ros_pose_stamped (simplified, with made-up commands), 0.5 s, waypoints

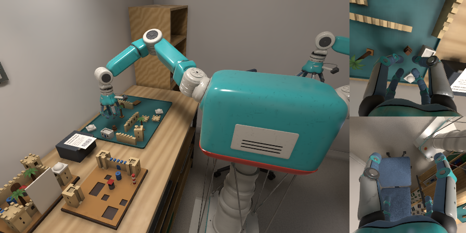R 344 -240 261, 0 0 -100, 0 100 0, 126, tips 0 -73 123, 72 0 123, 0 72 123, -72 0 123. L 47 689 102, -1 -1 -100, -59 -81 1, 29, tips 0 21 123, 21 0 123, 0 -21 123, -21 0 123. Base. Camera -661 158 632, 81 22 -54, 27 -96 1
right_pose: {position: {x: 0.3445, y: -0.2396, z: 0.2605}, orientation: {x: 0.000, y: -1.000, z: -0.001, w: 0.000}}
right_gripper: {position: 0.1261}
right_thumb: {thumb_x: 0.0000, thumb_y: -0.0726, thumb_z: 0.1232}
right_index: {index_x: 0.0724, index_y: 0.0000, index_z: 0.1233}
right_middle: {middle_x: 0.0000, middle_y: 0.0724, middle_z: 0.1233}
right_ring: {ring_x: -0.0724, ring_y: 0.0000, ring_z: 0.1233}
left_pose: {position: {x: 0.0474, y: 0.6892, z: 0.1022}, orientation: {x: 0.950, y: -0.311, z: -0.002, w: 0.004}}
left_gripper: {position: 0.0293}
left_thumb: {thumb_x: 0.0000, thumb_y: 0.0213, thumb_z: 0.1232}
left_index: {index_x: 0.0207, index_y: 0.0000, index_z: 0.1228}
left_middle: {middle_x: 0.0000, middle_y: -0.0213, middle_z: 0.1231}
left_ring: {ring_x: -0.0209, ring_y: 0.0000, ring_z: 0.1229}
base: {forward: 0.0000, left: 0.0000, turn_left: 0.000}

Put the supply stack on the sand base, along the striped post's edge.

right_pose: {position: {x: 0.3446, y: -0.2396, z: 0.2604}, orientation: {x: 0.000, y: -1.000, z: 0.000, w: 0.000}}
left_pose: {position: {x: 0.0474, y: 0.6884, z: 0.0477}, orientation: {x: 0.950, y: -0.313, z: -0.002, w: 0.004}}
left_gripper: {position: 0.0289}
left_thumb: {thumb_x: 0.0000, thumb_y: 0.0210, thumb_z: 0.1226}
left_index: {index_x: 0.0210, index_y: 0.0000, index_z: 0.1229}
left_middle: {middle_x: 0.0000, middle_y: -0.0217, middle_z: 0.1230}
left_ring: {ring_x: -0.0215, ring_y: 0.0000, ring_z: 0.1229}
base: {forward: -0.0001, left: 0.0000, turn_left: 0.000}
